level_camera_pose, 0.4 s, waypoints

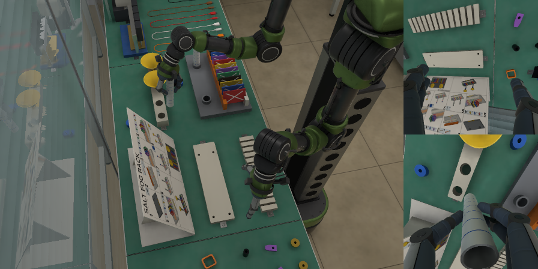R -130 1119 972, -3 100 -2, 77 4 64, 19, tips 0 -17 144, 12 19 146, -12 19 146. L 144 1036 493, -16 96 23, -1 23 -97, 126, tips 0 75 145, 12 -74 147, -12 -74 147. Base. Camera 1299, 0 83 56, 100 0 0
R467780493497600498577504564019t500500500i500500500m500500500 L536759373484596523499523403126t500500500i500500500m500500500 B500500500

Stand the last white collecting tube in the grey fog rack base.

R496778507497600498582503558005t500528485i500475489m500475489
